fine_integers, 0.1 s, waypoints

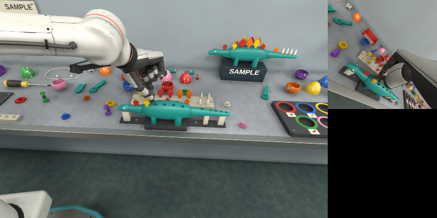R 342 -487 117, -1 -33 -94, 97 -25 8, 0, tips 21 58 176, 23 76 178, 9 64 90, -14 60 80, -31 60 72. Base. Camera -174 -465 491, 75 -10 -65, -12 -99 1
34226,-48658,11677,22769,17395,-3044,0,2117,5755,17568,2329,7610,17753,950,6358,8960,-1444,6029,7952,-3109,5970,7190,0,0,0

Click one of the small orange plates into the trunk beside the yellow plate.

34226,-48658,10677,22758,17391,-3049,0,2754,10202,15167,3231,3360,15227,945,6358,8946,-1480,6075,7933,-3048,5964,7177,4,12,1
